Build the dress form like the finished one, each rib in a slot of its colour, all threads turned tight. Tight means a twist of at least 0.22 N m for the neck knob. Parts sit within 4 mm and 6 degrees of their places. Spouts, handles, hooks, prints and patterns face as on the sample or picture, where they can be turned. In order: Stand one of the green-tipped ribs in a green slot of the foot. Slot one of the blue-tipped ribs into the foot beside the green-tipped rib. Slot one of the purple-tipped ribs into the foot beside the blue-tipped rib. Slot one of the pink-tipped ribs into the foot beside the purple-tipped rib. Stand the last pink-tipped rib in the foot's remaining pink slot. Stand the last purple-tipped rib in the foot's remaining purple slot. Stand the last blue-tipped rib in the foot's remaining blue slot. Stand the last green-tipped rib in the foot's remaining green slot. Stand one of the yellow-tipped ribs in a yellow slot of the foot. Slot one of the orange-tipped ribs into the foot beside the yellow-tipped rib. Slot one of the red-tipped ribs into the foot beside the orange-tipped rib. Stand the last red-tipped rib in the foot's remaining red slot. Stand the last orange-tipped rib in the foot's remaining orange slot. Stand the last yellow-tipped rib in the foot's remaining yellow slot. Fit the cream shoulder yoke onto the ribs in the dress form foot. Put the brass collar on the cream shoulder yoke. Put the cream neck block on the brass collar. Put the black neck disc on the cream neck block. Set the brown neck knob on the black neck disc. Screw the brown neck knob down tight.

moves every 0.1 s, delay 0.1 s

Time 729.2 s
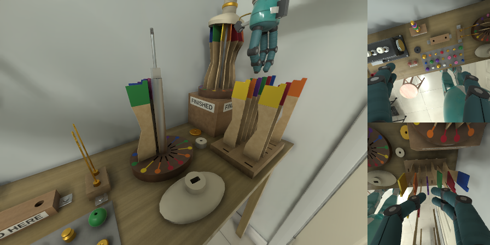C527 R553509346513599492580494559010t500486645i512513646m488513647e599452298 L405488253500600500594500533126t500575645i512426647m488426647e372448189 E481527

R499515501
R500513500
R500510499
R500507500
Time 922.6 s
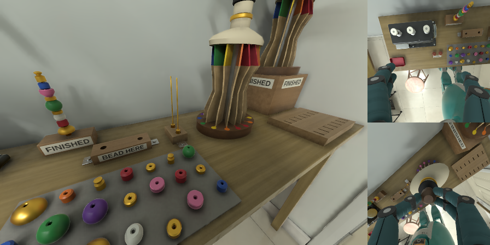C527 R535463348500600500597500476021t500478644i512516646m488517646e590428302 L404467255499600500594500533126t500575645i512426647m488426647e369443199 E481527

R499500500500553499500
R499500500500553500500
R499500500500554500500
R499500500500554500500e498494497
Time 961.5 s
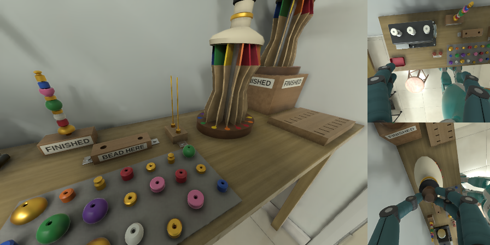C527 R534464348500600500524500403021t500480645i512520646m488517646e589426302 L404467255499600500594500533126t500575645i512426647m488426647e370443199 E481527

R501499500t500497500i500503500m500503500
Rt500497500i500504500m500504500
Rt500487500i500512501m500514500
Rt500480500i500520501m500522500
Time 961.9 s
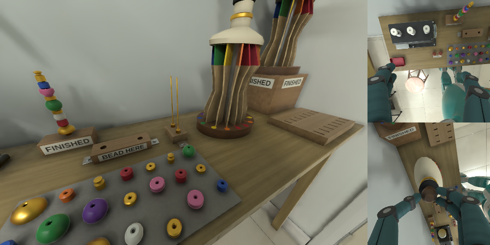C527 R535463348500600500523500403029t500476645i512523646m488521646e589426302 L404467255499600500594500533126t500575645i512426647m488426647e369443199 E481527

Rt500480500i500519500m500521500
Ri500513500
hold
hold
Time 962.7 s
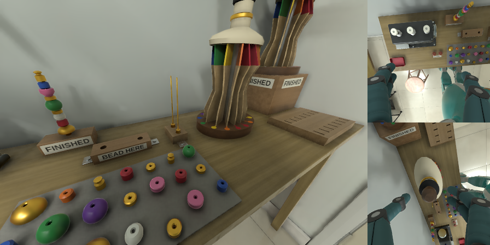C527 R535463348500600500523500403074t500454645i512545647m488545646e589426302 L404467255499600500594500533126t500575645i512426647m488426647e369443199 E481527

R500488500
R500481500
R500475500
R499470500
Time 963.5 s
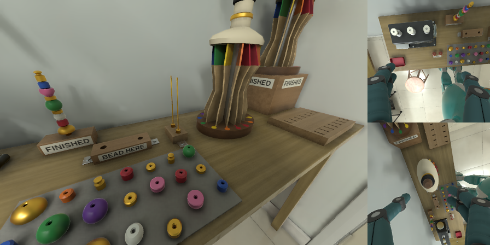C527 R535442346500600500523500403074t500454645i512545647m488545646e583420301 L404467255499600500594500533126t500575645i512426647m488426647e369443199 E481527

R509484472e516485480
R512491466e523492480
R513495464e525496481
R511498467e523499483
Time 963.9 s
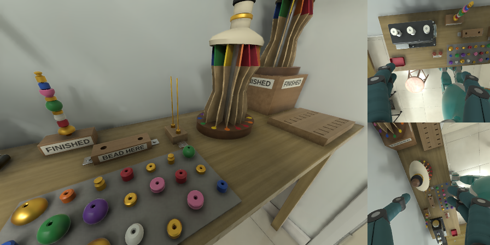C527 R540437334500600500523500403074t500454645i512545647m488545646e589414292 L404467255499600500594500533126t500575645i512426647m488426647e369443199 E481527

R509499472e519500486
R506500480
R504500487
R502501494
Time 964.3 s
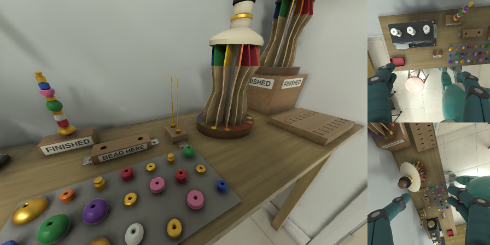C527 R543436323500600500523500403074t500454645i512545647m488545646e597414286 L404467255499600500594500533126t500575645i512426647m488426647e369443199 E481527

hold
hold
hold
hold
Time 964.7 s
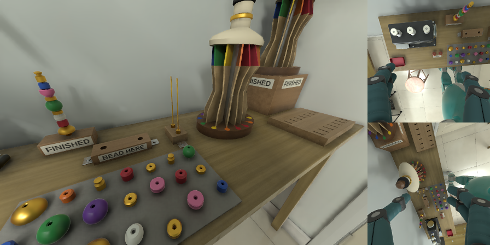C527 R544437322500600500523500403074t500454645i512545647m488545646e598414286 L404467255499600500594500533126t500575645i512426647m488426647e369443199 E481527

hold
hold
hold
hold
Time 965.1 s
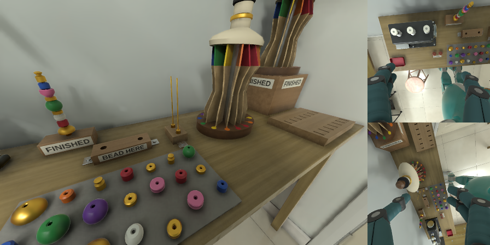C527 R544437322500600500523500403074t500454645i512545647m488545646e598414286 L404467255499600500594500533126t500575645i512426647m488426647e369443199 E481527

done
